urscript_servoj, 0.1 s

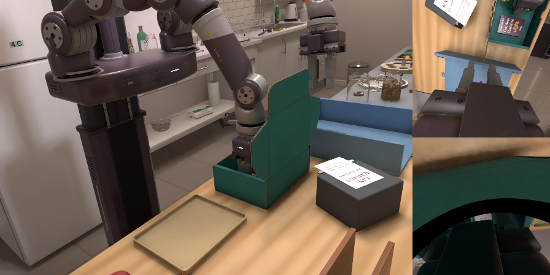R joints -19 62 15 73 1 30 16, 503 -37 869, -1 0 -100, 3 -100 0, 50. L joints 2 42 9 77 17 45 -104, 578 162 1064, 13 -21 -97, -99 -1 -13, 30. Torso joints 812. Base. Camera 905 -606 1283, -64 67 -39, 75 66 -9
servoj([-0.3281, 1.0800, 0.2694, 1.2695, 0.0090, 0.5297, 0.2866]) # right
rq_move(120) # right
servoj([0.0385, 0.7413, 0.1532, 1.3525, 0.3043, 0.7890, -1.8147]) # left
rq_move(174) # left
set_torso([0.812])
set_base([0.000, 0.000, 0.0000])

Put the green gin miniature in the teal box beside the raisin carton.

servoj([-0.3307, 1.0804, 0.2718, 1.2704, -0.0006, 0.5242, 0.2973]) # right
rq_move(88) # right
servoj([0.0388, 0.7425, 0.1528, 1.3518, 0.3049, 0.7898, -1.8154]) # left
set_base([0.000, 0.000, -0.0004])
